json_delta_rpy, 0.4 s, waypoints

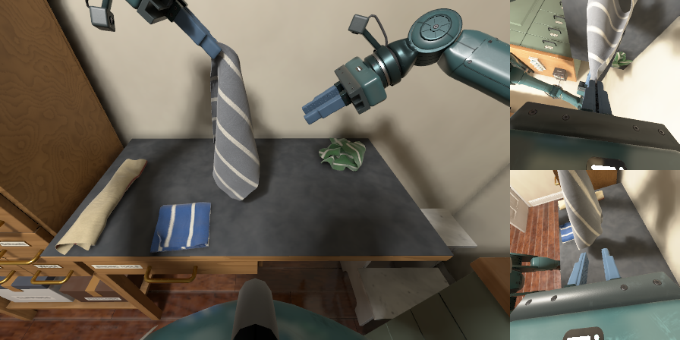R 503 -112 1093, 6 78 -63, 100 -5 3, 26. L 494 69 1210, -2 -69 -72, 100 -1 -1, 2. Base. Head 0 42. Camera 113 0 1288, 74 0 -67, 0 -100 0

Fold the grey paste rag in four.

{"right": {"position": {"x": -14.6, "y": 17.5, "z": -49.0}, "rotation": {"roll": 16.5, "pitch": 0.7, "yaw": 1.9}}, "left": {"position": {"x": -6.9, "y": 25.1, "z": 27.7}, "rotation": {"roll": 5.0, "pitch": -0.1, "yaw": 0.9}, "grip": 0.04}}
